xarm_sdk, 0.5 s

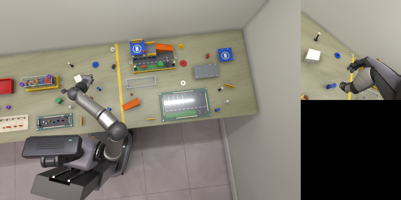R 441 68 162, 0 0 -100, 100 -3 0, 37, tips 13 15 105, 20 63 106, 5 65 105, -9 34 56. Base. Camera 245 -358 1319, 16 4 -99, 23 -97 0
arm.set_servo_cartesian([441.3, 67.8, 161.6, 179.8, -0.1, 88.3])
arm.set_gripper_position(388)
arm.move_thumb(12.7, 14.7, 104.5)
arm.move_index(19.7, 63.2, 105.6)
arm.move_middle(5.1, 65.1, 105.4)
arm.move_ring(-8.6, 33.6, 55.6)
base.move(0.0, 0.0, 0.0)

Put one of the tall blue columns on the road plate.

arm.set_servo_cartesian([439.8, 43.9, 88.6, 180.0, -0.1, 87.6])
arm.set_gripper_position(323)
arm.move_thumb(12.1, 17.4, 104.7)
arm.move_index(20.2, 60.9, 105.8)
arm.move_middle(5.2, 61.6, 105.9)
arm.move_ring(-8.5, 33.6, 55.6)
base.move(0.1, 0.1, 0.0)
